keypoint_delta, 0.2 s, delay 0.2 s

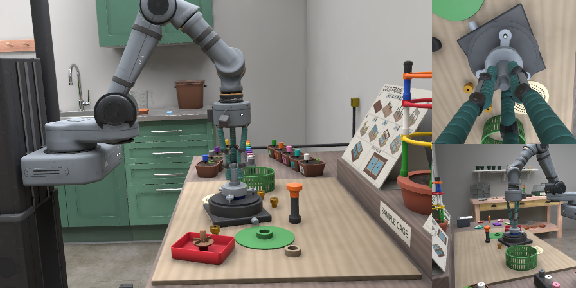R 38 305 1212, 0 100 0, -89 0 -47, 22. Base. Camera 439, -1 18 98, 100 4 0

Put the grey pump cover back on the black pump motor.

R500510500496501498506501503 B500500500
